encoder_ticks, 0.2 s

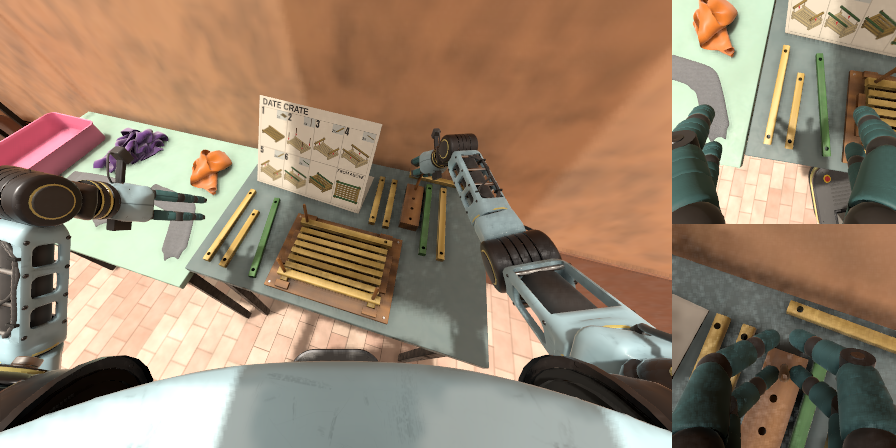R joints 46 17 -20 50 25 -59 91, 703 -290 921, 53 3 -84, 5 -100 0, 7, tips 19 -11 131, 19 12 131, -19 12 131, -19 -12 131. L joints -10 39 27 135 51 -94 95, 432 360 1082, 57 -8 -82, -15 -99 0, 112, tips 19 66 131, 19 -66 131, -19 -66 131, -19 66 131. Torso joints 802. Base. Head 0 57. Camera 123 1 1488, 54 0 -84, 0 -100 0
2566,2239,1817,2621,2335,1372,3087,7,19,-11,131,19,12,131,-19,12,131,-19,-12,131,1938,2492,2352,3584,2626,973,3125,112,19,66,131,19,-66,131,-19,-66,131,-19,66,131,802,0,0,2048,2047,2701

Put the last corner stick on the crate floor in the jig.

2567,2239,1817,2620,2335,1372,3087,0,19,-6,131,19,7,131,-19,10,131,-19,-10,131,1938,2492,2352,3583,2626,973,3125,112,19,66,131,19,-66,131,-19,-66,131,-19,66,131,802,0,0,2048,2047,2701
